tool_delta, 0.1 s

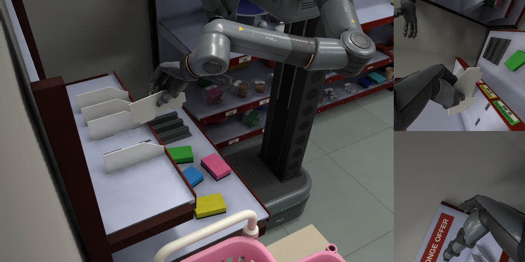R -183 344 1162, -33 -15 -93, -93 20 29, 96, tips 17 -13 122, 29 106 124, 6 107 125, -18 107 121. L -96 567 789, -56 80 -23, 37 -1 -93, 0, tips 17 -40 123, 24 -54 125, 6 -53 124, -13 -51 121. Camera 898, 0 65 76, 100 0 0

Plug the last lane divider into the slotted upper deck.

R500501500 L467518535499493502500t507463479i498525487m500510494r500505497
